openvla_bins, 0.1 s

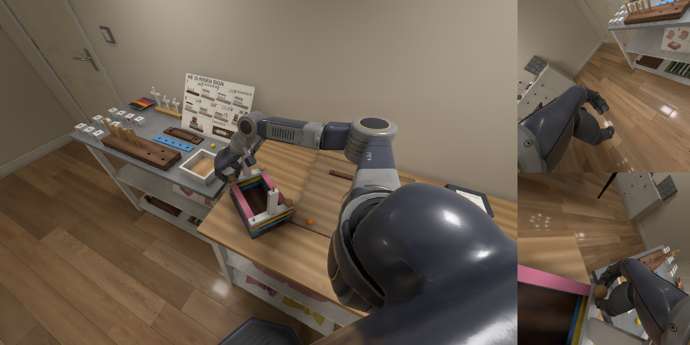R -102 16 716, 12 57 81, -98 22 -1, 22, tips 13 28 124, 24 65 126, 6 65 126, -9 40 58, -21 40 53. L -538 291 273, 0 69 72, 70 52 -49, 32, tips 15 -23 124, 23 -70 125, 7 -70 125, -10 -40 66, -22 -39 59. Base. Head -34 46. Camera 650, 0 -69 -72

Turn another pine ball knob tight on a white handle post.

128 128 128 129 150 151 18 128 128 128 128 128 128 128 128 128 128 128 128 128 128 128 128 128 128 128 128 128 86 128 128 128 128 128 128 128 128 128 128 128 128 128 128 128 128 128 128 128 128
